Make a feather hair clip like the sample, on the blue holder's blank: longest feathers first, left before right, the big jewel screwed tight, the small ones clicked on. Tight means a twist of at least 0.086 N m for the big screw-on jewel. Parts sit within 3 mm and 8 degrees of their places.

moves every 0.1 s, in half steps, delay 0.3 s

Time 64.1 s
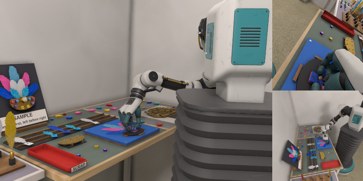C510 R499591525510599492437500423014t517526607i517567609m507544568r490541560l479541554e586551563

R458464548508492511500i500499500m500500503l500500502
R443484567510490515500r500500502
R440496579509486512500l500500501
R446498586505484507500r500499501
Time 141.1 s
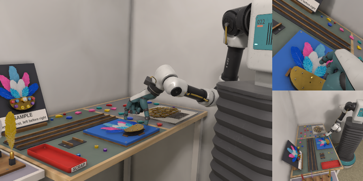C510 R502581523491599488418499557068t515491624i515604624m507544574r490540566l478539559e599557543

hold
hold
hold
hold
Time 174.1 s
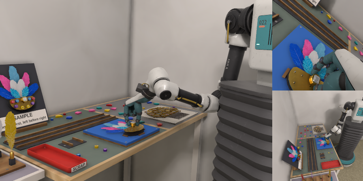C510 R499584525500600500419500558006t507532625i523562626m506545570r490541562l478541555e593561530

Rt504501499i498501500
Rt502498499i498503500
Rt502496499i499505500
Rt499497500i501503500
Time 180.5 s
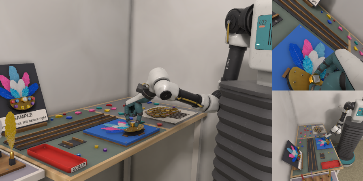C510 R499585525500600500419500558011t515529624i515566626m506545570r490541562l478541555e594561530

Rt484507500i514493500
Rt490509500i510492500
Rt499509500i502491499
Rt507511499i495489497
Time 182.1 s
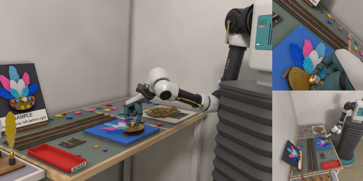C510 R499585525500600500419500558009t512530625i518564626m506545570r490541562l478541555e594561530

Ri499504500
Rt496498500i504503500
Rt489501500i510499500
Rt484505500i514495500
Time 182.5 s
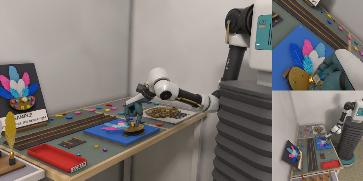C510 R499585525500600500419500558013t516528624i515567626m506545570r490541562l478541555e594561530

Rt486508500i512493500
Rt495509500i505492499
Rt504511499i497490498
Rt510512499i493488497
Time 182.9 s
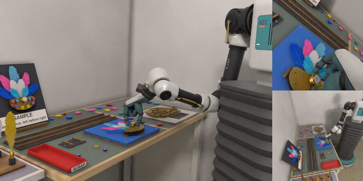C510 R499585525500600500419500558011t502529624i527566626m506545570r490541562l478541555e593561530

Rt511507500
Ri495492497
Rt511507499
Rt511508498i495492497
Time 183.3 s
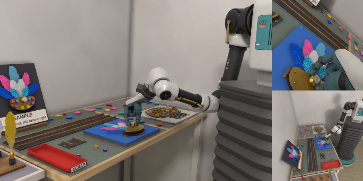C510 R499585525500600500419500558000t501537624i528559625m506545570r490541562l478541555e593561530

Rt511509497i494491496
Rt512510496i494491496
Rt512511496i494490496
Rt511512496i495489496
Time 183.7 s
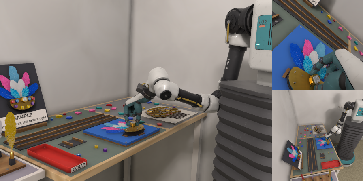C510 R499584525500600500419500558004t505534625i525561626m506545570r490541562l478541555e593561530

Rt509513496
Rt504500499i498501500
Rt502498499i500503500
Rt501496500i499505500
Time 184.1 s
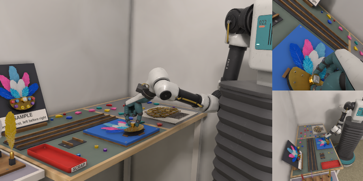C510 R499585525500600500419500558009t513530625i516564625m506545570r490541562l478541555e594561530

Rt498497500i501503500
Rt491499500i507501500
Rt486504500i513496500
Rt485508500i514493500
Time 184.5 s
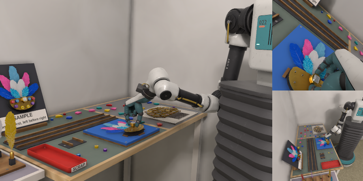C510 R499585525500600500419500558015t516527624i515568625m506545570r490541562l478541555e594561530

Rt491509500i508492500
Rt501510500i501491499
Rt509512499i495488497
Rt510512498i493488496
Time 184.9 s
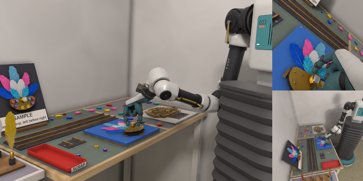C510 R499585525500600500419500558008t499531625i529564626m506545570r490541562l478541555e593561530

Rt511506499i494492497
hold
Rt512507499i495492497
Rt511508497i494492496
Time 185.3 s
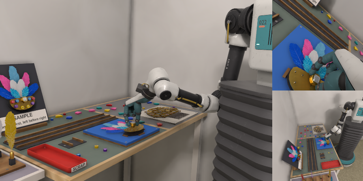C510 R499585525500600500419500558000t501538624i528559625m506545570r490541562l478541555e594561530

Rt512509497i494491496
Rt512511496i494490496
Rt511512496i495489496
hold
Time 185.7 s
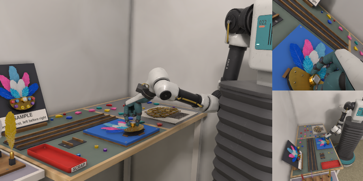C510 R499585525500600500419500558006t506533625i523562626m506545570r490541562l478541555e594561530

Rt508514496i499488497
Rt502499499i498502500
Rt501496499i499505500
Rt499496500
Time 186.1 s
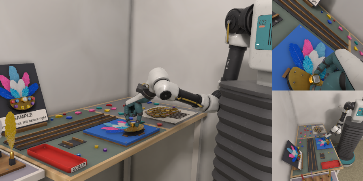C510 R499585525500600500419500558009t514530625i516564625m506545570r490541562l478541555e594561530

Rt494498500i505502500
Rt488502500i511498500
Rt485506500i514494500
Rt489508500i511492500
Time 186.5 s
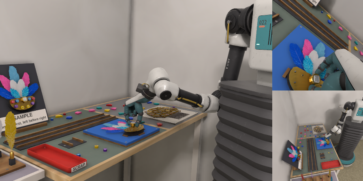C510 R499585525500600500419500558015t515526624i515569625m506545570r490541562l478541555e593561530

Rt497509500i504492499
R501498498t505511499i496490498
Rt510512499i493488497
Rt511507500i494491498
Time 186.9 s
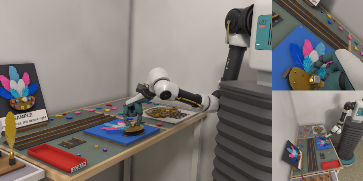C510 R499585525500600500419500558006t499532624i530562626m506545570r490541562l478541555e593561530

Rt511507499
Rt511507498i495492496
Rt511508498i495491496
Rt511509497i494491496
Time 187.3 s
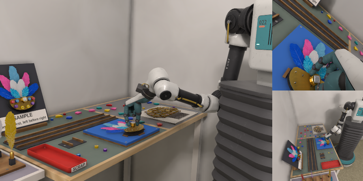C510 R499585525500600500419500558002t502535625i527560626m506545570r490541562l478541555e594561530

Rt511511496i494490496
Rt511512496i495490496
Rt510513496i496489496
hold
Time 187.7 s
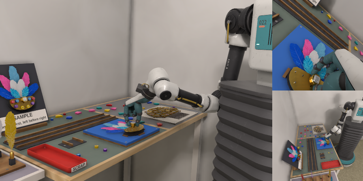C510 R499585525500600500419500558007t508532625i522563626m506545570r490541562l478541555e594561530

Rt502500499i497501500
Rt501497499i499504500
Rt500496499i499505500
Rt497497500i503503500
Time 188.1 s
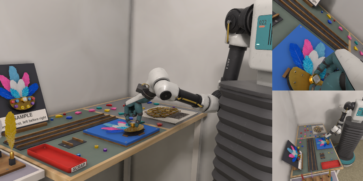C510 R499585525500600500419500558010t516530625i516565625m506545570r490541562l478541555e594561530

Rt490500500i508500500
Rt485505500i513495500
Rt486508500i513492500
Rt493509500i507492499
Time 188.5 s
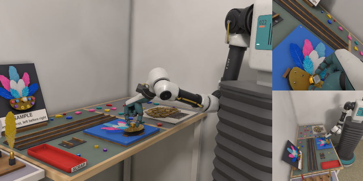C510 R499585525500600500419500558016t514526624i517569626m506545570r490541562l478541555e594561530

Rt502510499i499491498
Rt509512499i494488497
Rt510511498i493488497
Rt511506500i495492498
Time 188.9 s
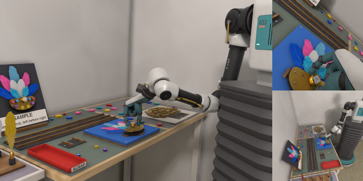C510 R499585525500600500419500558003t499534624i531561625m506545570r490541562l478541555e594561530

Rt512506499i495492497
Ri495492496
Rt512508498i494491496
Rt512509497i494491496
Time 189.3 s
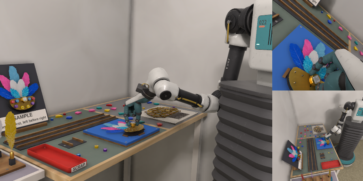C510 R499585525500600500419500558001t502536624i527559626m506545570r490541562l478541555e594561530

Rt512511496i494490496
Rt511512496i495489496
hold
Rt507514496
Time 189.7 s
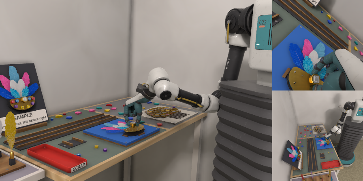C510 R499585525500600500419500558007t508532625i521563626m506545570r490541562l478541555e594561530

Rt502498499i498503500
Rt501496499i498505500
Rt499496500i500504500
Rt493498500i506502500
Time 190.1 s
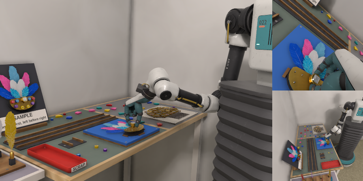C510 R499585525500600500419500558010t515530625i516564625m506545570r490541562l478541555e594561530

Rt487503500i512497500
Rt485507500i514493500
Rt490509500i509492500
Rt499510500i502492499
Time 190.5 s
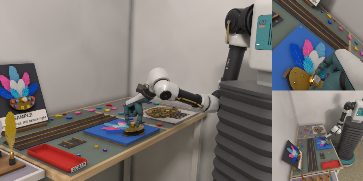C510 R499585525500600500419500558016t511526624i519569625m506545570r490541562l478541555e594561530

Rt507512499i495489498
Rt511512498i494488496
Rt511507499i495491497
Rt511506499i495492497
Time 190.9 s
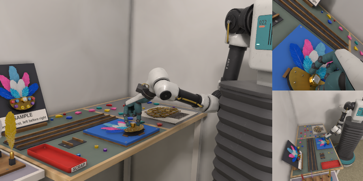C510 R499585525500600500419500558001t500536625i529559625m506545570r490541562l478541555e594561530

Rt511507499i494492497
Rt512508498i494492496
Rt512509497i494491496
Rt512510496i494490496
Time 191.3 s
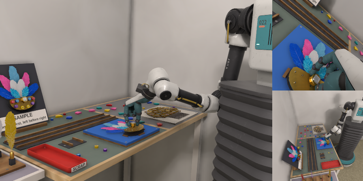C510 R499585525500600500419500558002t503535624i527560626m506545570r490541562l478541555e594561530

Rt511512496i495489496
Rt510513496
Rt509514496i499488497
Rt503499499i498501500
